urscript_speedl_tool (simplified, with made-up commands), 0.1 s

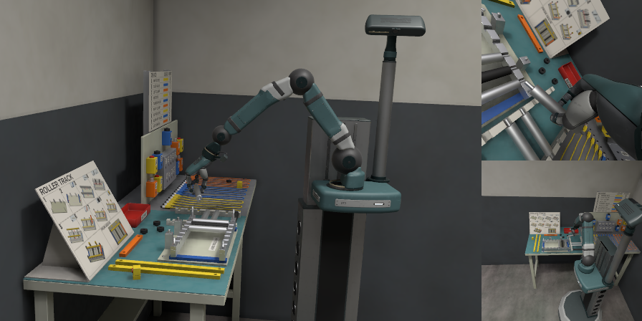R -148 491 1877, 10 98 15, -98 13 -16, 8, tips 15 31 124, 15 63 126, 6 45 63. Base. Camera 628, 1 19 98, 100 -4 0

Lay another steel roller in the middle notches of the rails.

speedl(in_tool([0.120, 0.004, -0.019, 0.19, -0.22, -0.61]), a=5)
rq_move(255)
set_thumb([0.000, 0.000, 0.000])
set_index([0.000, 0.000, 0.000])
set_middle([0.000, 0.000, 0.000])
set_base([0.000, 0.000, 0.00])
